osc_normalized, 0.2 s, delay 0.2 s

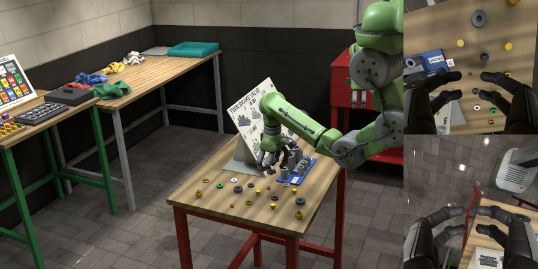R 266 -491 127, 0 0 -100, -29 96 0, 16, tips 19 -16 131, 18 16 131, -18 16 131, -18 -17 131. L 422 97 91, 1 -1 -100, 24 97 -1, 29, tips 18 23 131, 18 -23 130, -18 -23 131, -18 23 131. Base. Camera -116 1402 882, 49 -77 -41, -86 -50 -9

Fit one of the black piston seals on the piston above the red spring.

[0.000, 0.000, 0.000, 0.000, 0.000, 0.000, 0.75, 0.000, 0.000, 0.000, 0.000, 0.000, 0.000, 0.000, 0.000, 0.000, 0.000, 0.000, 0.000, -0.002, 0.044, -0.155, 0.000, 0.000, 0.000, 0.53, 0.000, 0.000, 0.000, 0.000, 0.000, 0.000, 0.000, 0.000, 0.000, 0.000, 0.000, 0.000, 0.000, 0.000, 0.000]
